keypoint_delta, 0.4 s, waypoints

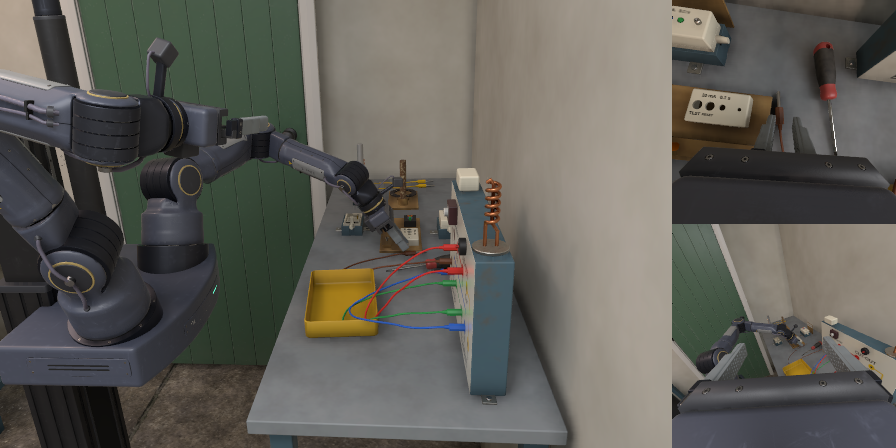R -168 139 819, 41 13 90, 90 12 -42, 110. L 148 586 1368, 57 82 -4, -7 0 -100, 24. Base. Camera 625, -2 36 93, 100 5 0

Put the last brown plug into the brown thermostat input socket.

R500500500499500500499500500 L499507500500500504500500495 B500500500
